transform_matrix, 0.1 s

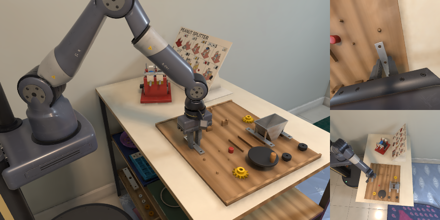R 420 -316 867, 1 0 -100, -98 22 -1, 19. Base. Camera -95 -794 1423, 54 67 -51, 76 -65 -3
matrix: -0.221 -0.975 0.006 0.420 -0.975 0.221 0.000 -0.316 -0.002 -0.006 -1.000 0.867; gripper: 0.019
base: 0.000 0.000 0.000

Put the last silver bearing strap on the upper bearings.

matrix: -0.217 -0.976 0.006 0.422 -0.976 0.217 0.001 -0.314 -0.002 -0.006 -1.000 0.889; gripper: 0.000
